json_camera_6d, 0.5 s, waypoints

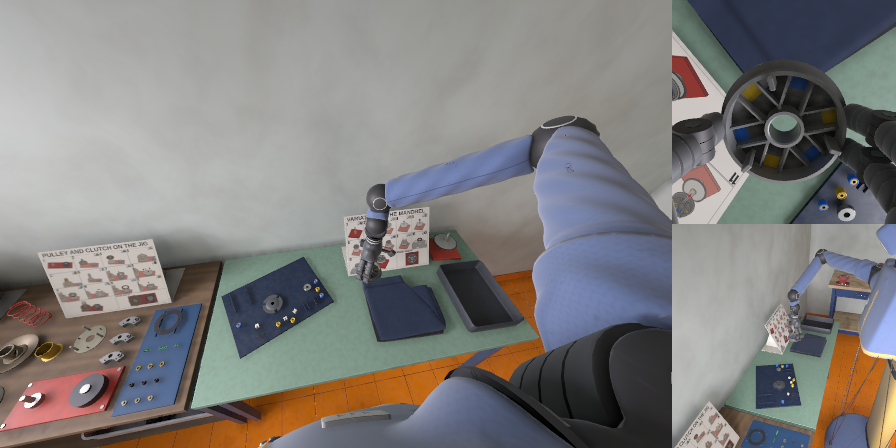R 140 187 940, 1 72 69, -50 61 -62, 88, tips 0 -56 177, 15 54 178, -15 54 178. Base. Camera 1733, 0 -72 -69
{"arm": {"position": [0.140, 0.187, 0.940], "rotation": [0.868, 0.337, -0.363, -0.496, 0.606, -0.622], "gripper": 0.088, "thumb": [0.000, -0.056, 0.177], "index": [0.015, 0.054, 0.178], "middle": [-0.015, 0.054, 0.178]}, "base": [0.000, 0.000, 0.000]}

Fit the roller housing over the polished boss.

{"arm": {"position": [0.341, 0.154, 0.962], "rotation": [0.982, 0.116, -0.149, -0.189, 0.676, -0.713], "gripper": 0.073, "thumb": [0.000, -0.039, 0.175], "index": [0.015, 0.041, 0.177], "middle": [-0.015, 0.039, 0.178]}, "base": [0.000, 0.000, 0.000]}
